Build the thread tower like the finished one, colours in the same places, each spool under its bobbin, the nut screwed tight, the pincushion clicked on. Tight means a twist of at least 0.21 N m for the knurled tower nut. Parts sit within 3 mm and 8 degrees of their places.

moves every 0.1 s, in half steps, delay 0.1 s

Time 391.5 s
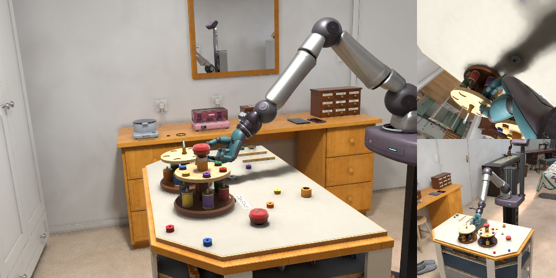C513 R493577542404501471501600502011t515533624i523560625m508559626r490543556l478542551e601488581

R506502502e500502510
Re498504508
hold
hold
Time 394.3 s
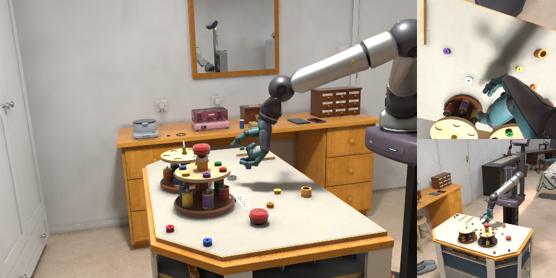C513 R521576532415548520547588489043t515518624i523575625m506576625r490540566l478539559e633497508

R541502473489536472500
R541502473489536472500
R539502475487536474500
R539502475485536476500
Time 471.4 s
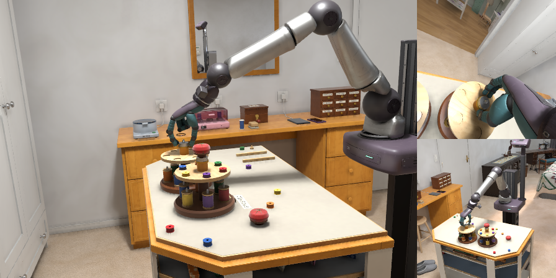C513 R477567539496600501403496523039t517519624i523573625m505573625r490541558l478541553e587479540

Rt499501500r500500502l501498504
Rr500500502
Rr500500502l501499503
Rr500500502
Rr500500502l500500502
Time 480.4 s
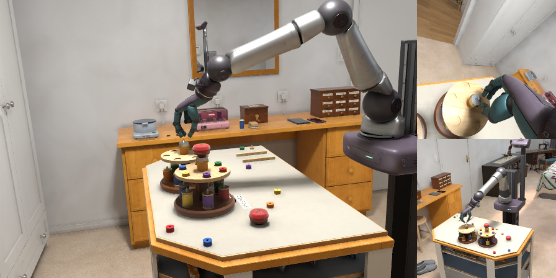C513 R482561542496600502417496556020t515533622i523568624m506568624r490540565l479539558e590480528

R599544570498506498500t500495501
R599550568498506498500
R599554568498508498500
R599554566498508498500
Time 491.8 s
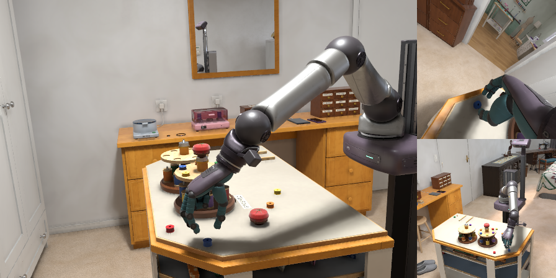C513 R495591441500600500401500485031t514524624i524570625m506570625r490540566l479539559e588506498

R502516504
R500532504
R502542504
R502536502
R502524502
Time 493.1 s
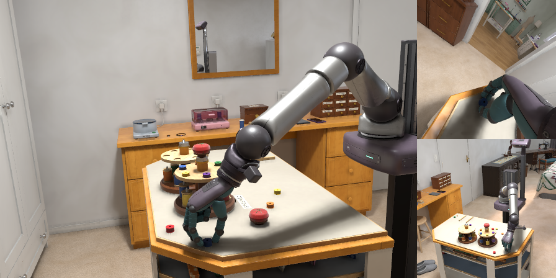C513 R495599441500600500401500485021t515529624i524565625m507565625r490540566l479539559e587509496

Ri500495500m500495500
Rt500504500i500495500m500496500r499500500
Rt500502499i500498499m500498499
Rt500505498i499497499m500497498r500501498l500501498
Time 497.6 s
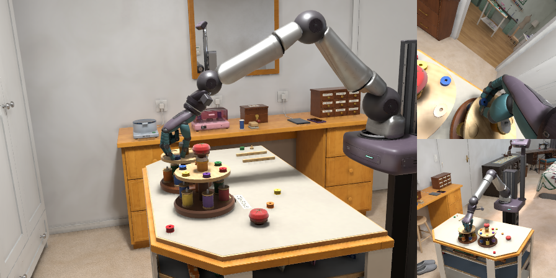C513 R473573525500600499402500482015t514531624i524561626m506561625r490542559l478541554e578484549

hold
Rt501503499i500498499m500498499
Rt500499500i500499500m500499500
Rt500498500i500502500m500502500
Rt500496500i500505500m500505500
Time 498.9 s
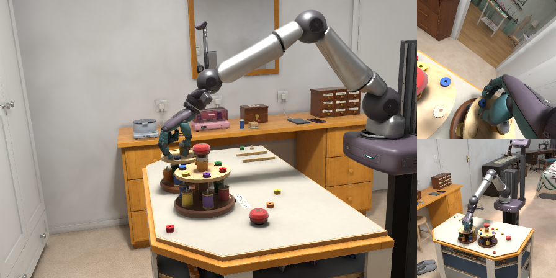C513 R472571525500600498402500482029t514525624i524568626m506569625r490542563l478541558e579484548

R501434420500494500500t500499500r500499501
R502456396500492500500r500499501l501499501
R502482382502492500500r500499501l501499501
R500502376502492500500
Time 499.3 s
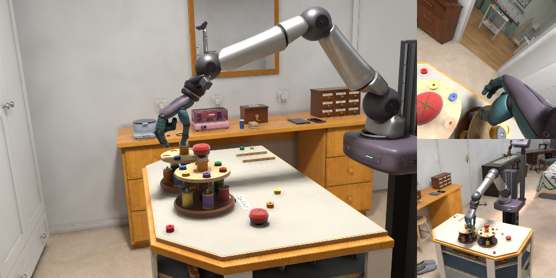C513 R472560513500600499402500479032t515523625i524571626m506571625r490541565l478540559e581483543

R500516376500492500500
R500526380500490500500
R502534382500490500500
R502540384500490502500
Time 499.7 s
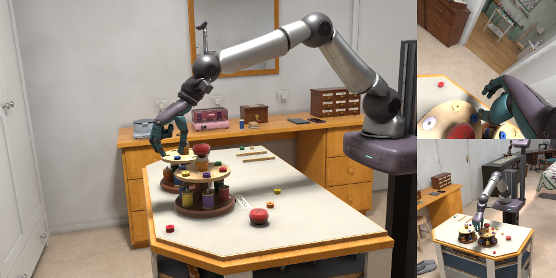C513 R472562492501600499403500474032t515523624i524571626m506571625r490540566l479539560e578488533

R502550388500492502500
R502562394500492502500
R502576406
R501590420500494500500
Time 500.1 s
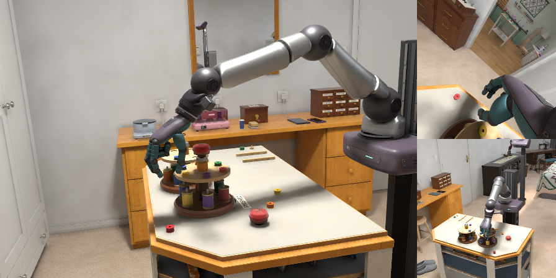C513 R472571472500600500405500469032t515523624i524571626m506571625r490540566l479539560e575498522

R501594442
R501588466
R502566484
R502536496
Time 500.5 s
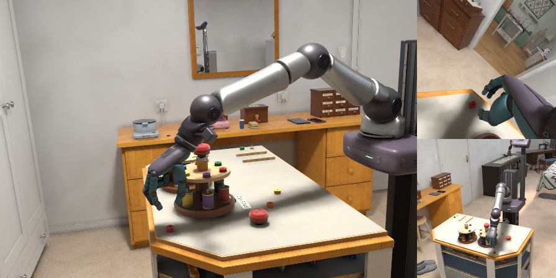C513 R472586460501600500406501466032t515523624i524571626m506571625r490540566l479539560e571510515

hold
hold
hold
hold
hold
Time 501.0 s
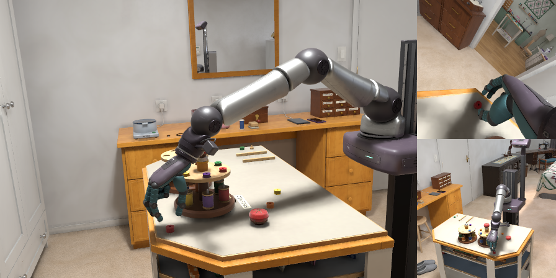C513 R472591460500600500406500466032t515523624i524571626m506571625r490540566l479539560e570512514

hold
R502496504
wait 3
R502516504
R500534504
R500544504
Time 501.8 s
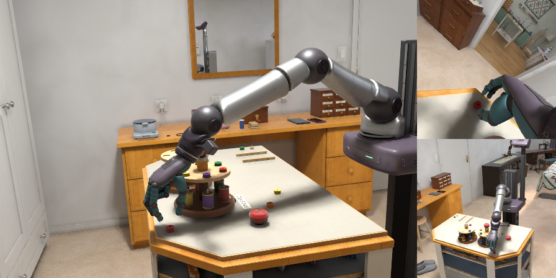C513 R472591460500600500406500466032t515523624i524571626m506571625r490540566l479539560e570512514

R500536502
R502524502
R502514502
R502506502
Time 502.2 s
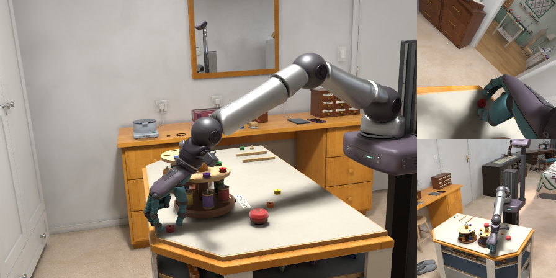C513 R472598460500600500406500466032t515523624i524571626m506571625r490540566l479539560e569515513

hold
hold
Rt500506500i500493500m500494500
Rt500511500m500489500
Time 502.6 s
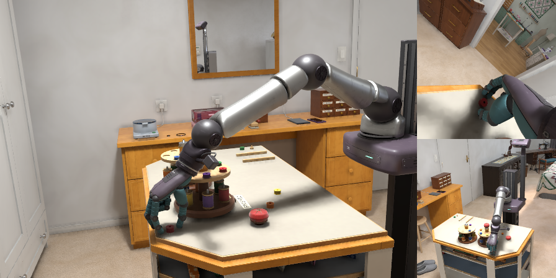C513 R472599460500600500406500466032t515524624i524571626m506570625r490540566l479539560e569516513

Rt500507500i499493500m500495500
Rt500504500i499494500m500494500
Ri500498499m500498499
Rt501504499i500497499m500497499r500500499l500500499
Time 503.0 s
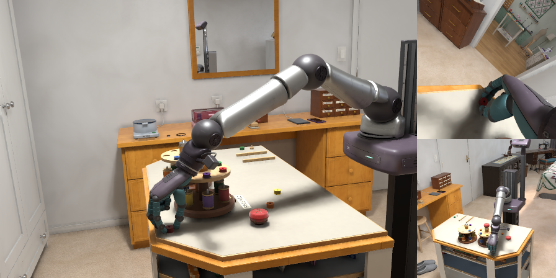C513 R472599460500600500406500466016t515531625i524563626m506562626r490540566l479539560e569516513

R502494502t501505498r500500497l500500497
R502472504t501506498i500497499m500498499
R502442508t500505499r500500497l501501498
R504408520l500501498
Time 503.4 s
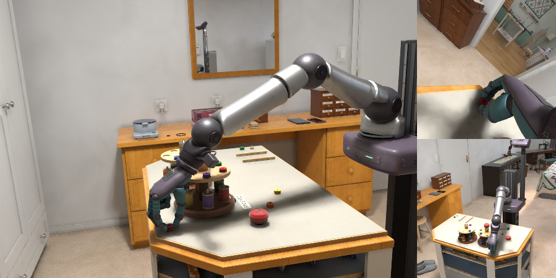C513 R472597460500600500406500466014t515532624i524562625m506561625r490540563l479539557e569515513

R505388532m500498500r499501498
R507382550e517428548
R509386566500498500500e519426558
R510396584
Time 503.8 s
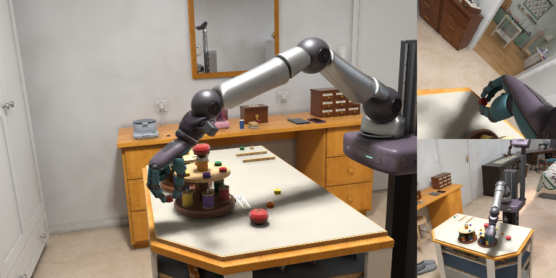C513 R472579466500600500406500466014t515532624i524562625m506561626r490541561l478540555e572505518

R512406598
R512420608
R514432616
R514442622
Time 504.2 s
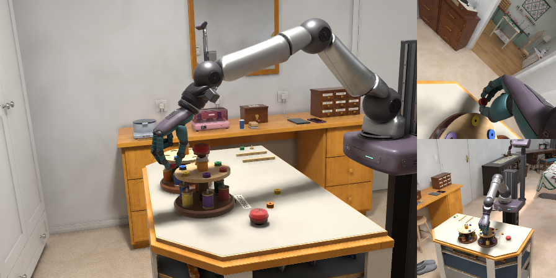C513 R474564482500600500406500466014t515532624i524562625m506561626r490541561l478540555e577492529

R516450626
R516458628
R516464630
R516470632500498498500
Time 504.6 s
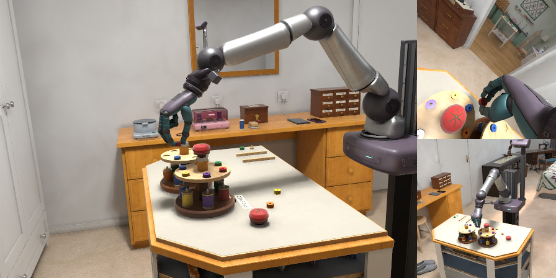C513 R476556503500600500406500466014t515532624i524562625m506561626r490541561l478540555e582482542

R516476632
R516484634
R516494632
R516510632
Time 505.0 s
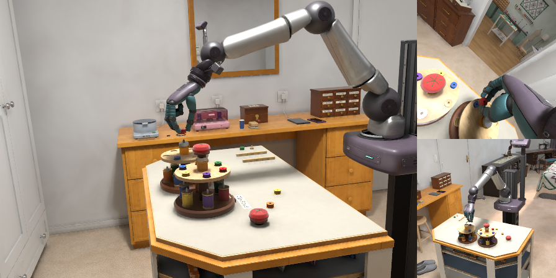C513 R479552526500600500406500465014t515532624i524562625m506561626r490541561l478540555e586477555

R516528626
R514554612
R512578592498498500500
R509588562
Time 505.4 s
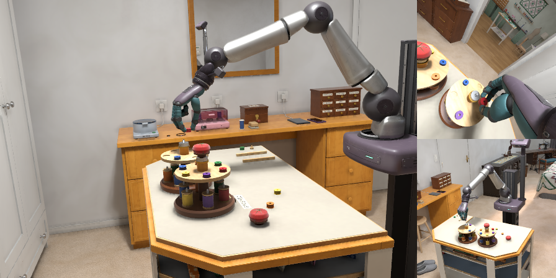C513 R481558547500600500406500465014t515532624i524562625m506561626r490541561l478540555e589477566

R505582536
R504554514
hold
hold
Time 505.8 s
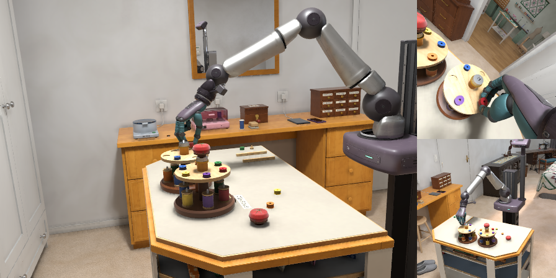C513 R481571553500600499407500464014t515532624i524562625m506561626r490541561l478540555e585480572

Rt502505499i499497500
hold
hold
hold
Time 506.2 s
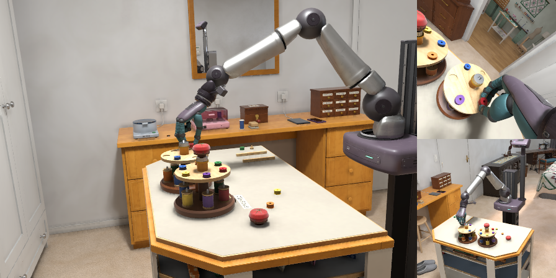C513 R482571553500600499407500464014t516532624i524562626m506561626r490541561l478540555e585481572

hold
R502500498
hold
Rt500505499
hold
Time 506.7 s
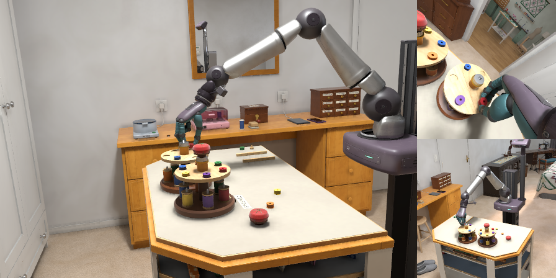C513 R482571553500600499407500464014t516532624i524562626m506561626r490541561l478540555e585481572

hold
R504502504498500502500
R504506506
R504510506498500502500
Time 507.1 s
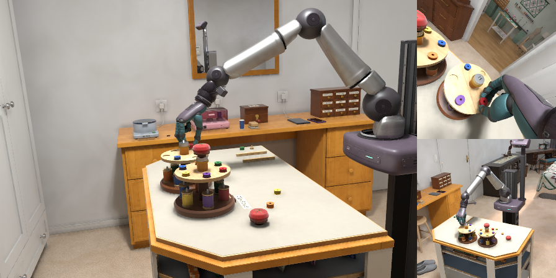C513 R482572553500600499407499464014t515532625i524562626m506561626r490541561l478540555e585481572

R504510502498500502500
hold
hold
R502500500
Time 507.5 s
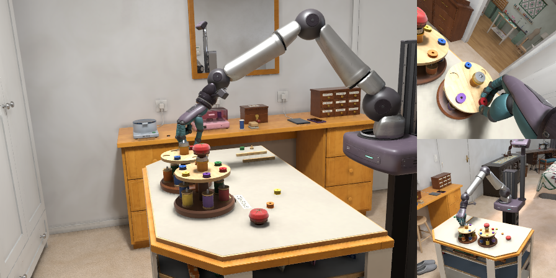C513 R482573553499600498407498464014t515532625i524562626m506561626r490541561l478540555e585481574

hold
Rt499505499
hold
Rt500503499i500499499m500499499
Rt501500500i500501500m500499500
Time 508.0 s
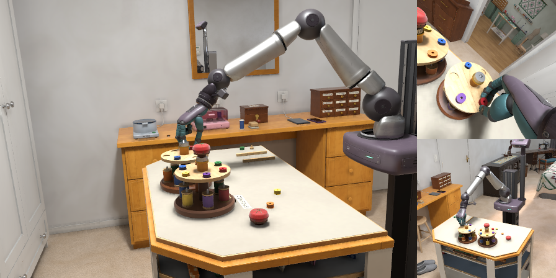C513 R482573553499600498407498464014t514532625i524562626m506561626r490541561l478540555e585481574

Rt501498500i500502500m500502500
Rt501496500i500504500m500505500
Rt500493500i500508500m500509500r500500501l500500501
Rt500495500m500507500r500499503l501499502
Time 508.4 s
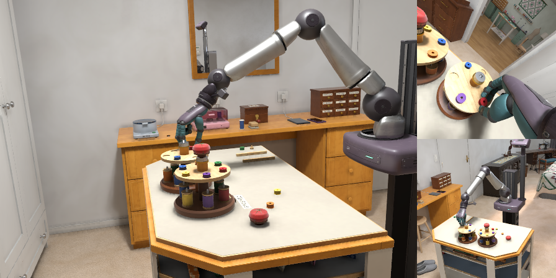C513 R482573553499600498407498464018t515530625i524564626m506563625r490541561l478540555e585481574

Rm500503500l501499503
Ri499503500r500499503
R502486502i499501500r500500502l500500502
R504466506i500500499r500500502
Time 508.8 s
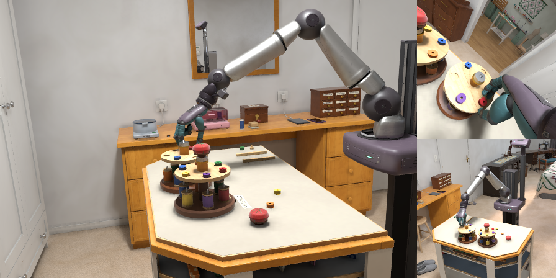C513 R482573553499600498407498464030t515525625i524571626m506569625r490540564l479539558e585481574

R516460526500498500500t500498500i500500499m500502500
R535476561500494500500
R550498589500490500500i500500501
R560514605500488500500
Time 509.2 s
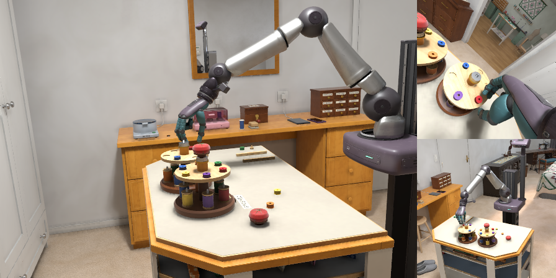C513 R484569557499600498407498463032t515524625i523571625m506570625r490540566l478539559e588479576

R562520607500486498500
R562522607500488498500i500499500
R560524607500488500500
R562524607500488500500
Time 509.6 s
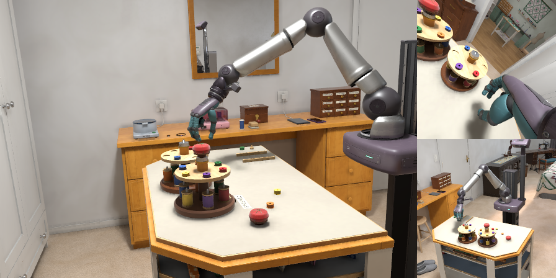C513 R494571576499600498410499456033t515523625i523571626m506571625r490540566l478539559e596479589

R562524607500486500500
R562524607500486500500
R560526607500488500500
R560526607502488500500
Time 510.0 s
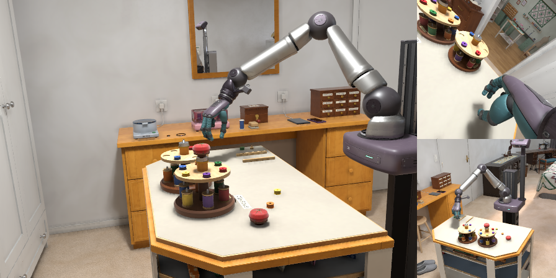C513 R504576594499600498414499449032t515523625i523570626m506571625r490540566l478539559e603482600

R560526607502488500500
R560526607502488498500
R562528607500488498500
R560528605500488500500
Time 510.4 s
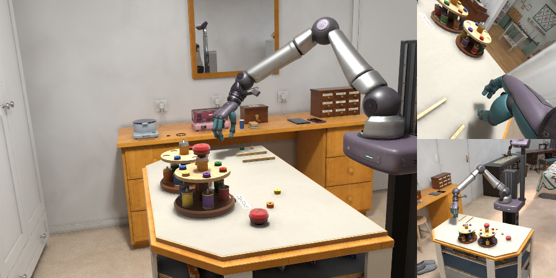C513 R514581613500600499418499443032t515523625i523570626m506571625r490540566l478539559e609486610

R562530605500488500500
R560532605500488500500
R556532595502488500500
R547532579502490500500
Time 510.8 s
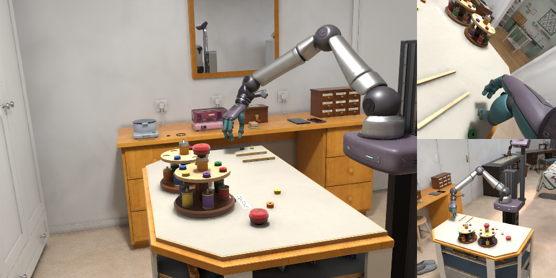C513 R524586631500600499422499438032t515523625i523570626m506571625r490540566l478539559e614493619

R533526555
R519516530
hold
hold
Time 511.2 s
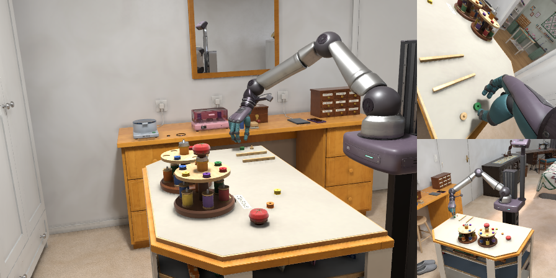C513 R531591643500600500425500434032t515523625i523570626m506571625r490540566l478539559e616498624

hold
hold
hold
R500498496
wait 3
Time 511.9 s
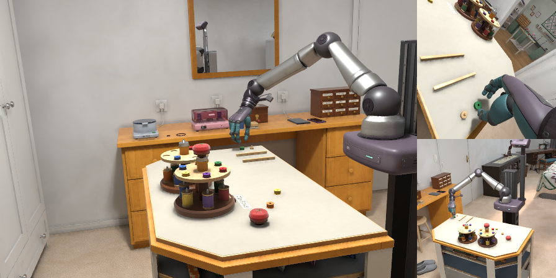C513 R531591643500600500425500434032t515523625i523570626m506571625r490540566l478539559e616498624

R500516500
R500534500
R500542500
R502538500
R502524498500500500500
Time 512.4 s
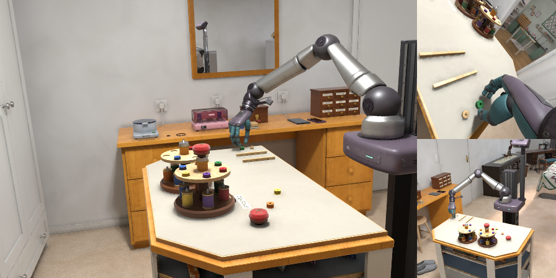C513 R530596643500600500425500434032t515523625i523570626m506571625r490540566l478539559e615501625

R502516498
hold
hold
hold
